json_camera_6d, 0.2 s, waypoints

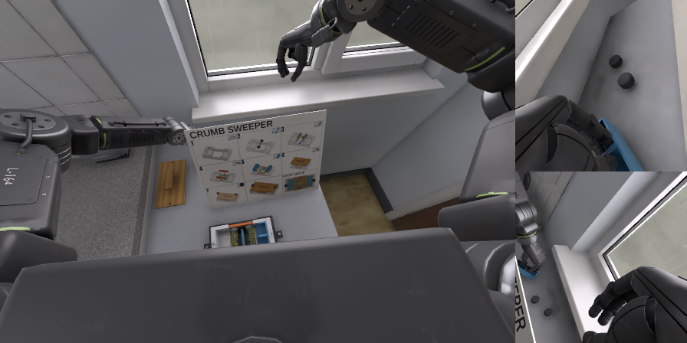R 77 -235 433, 0 47 88, -71 -62 33, 14, tips 13 26 104, 20 52 105, 5 53 105, -9 34 55, -18 33 50. L -202 -103 751, -2 47 88, -61 69 -39, 2, tips 13 -31 104, 20 -46 105, 6 -45 105, -8 -34 51, -18 -33 46. Base. Head -5 62. Camera 653, 0 -47 -88
{"right": {"position": [0.077, -0.235, 0.433], "rotation": [-0.706, 0.625, -0.334, -0.709, -0.623, 0.331], "gripper": 0.014, "thumb": [0.013, 0.026, 0.104], "index": [0.020, 0.052, 0.105], "middle": [0.005, 0.053, 0.105], "ring": [-0.009, 0.034, 0.055], "little": [-0.018, 0.033, 0.050]}, "left": {"position": [-0.202, -0.103, 0.751], "rotation": [0.795, 0.542, -0.272, -0.606, 0.694, -0.388], "gripper": 0.002, "thumb": [0.013, -0.031, 0.104], "index": [0.020, -0.046, 0.105], "middle": [0.006, -0.045, 0.105], "ring": [-0.008, -0.034, 0.051], "little": [-0.018, -0.033, 0.046]}, "base": [0.000, 0.000, 0.000], "head": [-0.087, 1.080]}

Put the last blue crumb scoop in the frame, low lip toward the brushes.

{"right": {"position": [0.077, -0.235, 0.432], "rotation": [-0.706, 0.625, -0.333, -0.708, -0.623, 0.331], "gripper": 0.014, "thumb": [0.013, 0.027, 0.104], "index": [0.020, 0.052, 0.105], "middle": [0.005, 0.053, 0.105], "ring": [-0.009, 0.034, 0.055], "little": [-0.018, 0.033, 0.050]}, "left": {"position": [-0.237, -0.066, 0.722], "rotation": [0.624, 0.714, -0.318, -0.778, 0.529, -0.339], "gripper": 0.000, "thumb": [0.013, -0.042, 0.101], "index": [0.019, -0.040, 0.103], "middle": [0.005, -0.039, 0.103], "ring": [-0.008, -0.034, 0.050], "little": [-0.018, -0.034, 0.045]}, "base": [0.000, 0.000, 0.000], "head": [-0.087, 1.079]}
